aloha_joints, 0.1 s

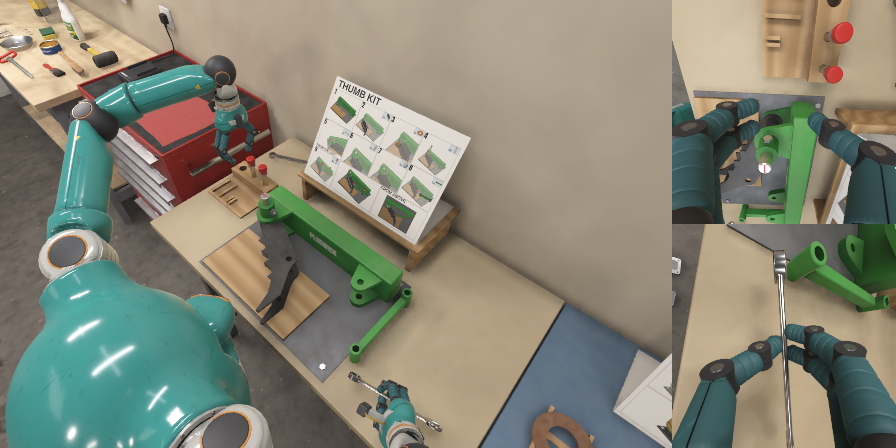R joints 88 124 -110 140 117 -20 -15, 313 -313 61, 43 51 -74, 80 15 57, 0, tips 0 -8 145, 12 8 146, -12 8 147. L joints 108 80 -80 83 -73 99 28, 496 366 233, 0 0 -100, 100 -1 0, 45, tips 0 32 145, 12 -31 147, -12 -31 147. Torso joints 472. Base. Camera 60 -404 900, 48 44 -75, 68 -73 0
[1.879, 1.393, -1.396, 1.455, -1.272, 1.734, 0.480, 0.36, 0.000, 0.032, 0.145, 0.012, -0.031, 0.147, -0.012, -0.031, 0.147, 1.544, 2.170, -1.927, 2.440, 2.047, -0.345, -0.267, 0.00, 0.000, -0.008, 0.145, 0.012, 0.008, 0.146, -0.012, 0.008, 0.147, 0.472, 0.000, 0.000, 0.000]

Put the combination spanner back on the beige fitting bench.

[1.879, 1.393, -1.397, 1.455, -1.272, 1.734, 0.480, 0.36, 0.000, 0.032, 0.145, 0.012, -0.031, 0.147, -0.012, -0.031, 0.147, 1.520, 2.137, -1.987, 2.431, 2.052, -0.279, -0.322, 0.00, 0.000, 0.015, 0.130, 0.012, -0.014, 0.135, -0.012, -0.013, 0.135, 0.472, 0.000, 0.000, 0.000]
